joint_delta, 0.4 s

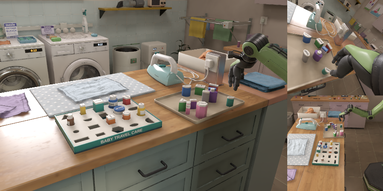R joints 22 27 96 -92 44, 556 -395 102, 1 -1 -100, 67 -74 1, 24, tips 15 28 125, 24 67 126, 6 67 125, -10 40 66. Torso joints 773. Base. Camera 128 578 467, 65 -65 -39, -70 -71 2

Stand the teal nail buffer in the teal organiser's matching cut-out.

R496496490513501501t500500500i500501500m500501500r500500499 B500500499
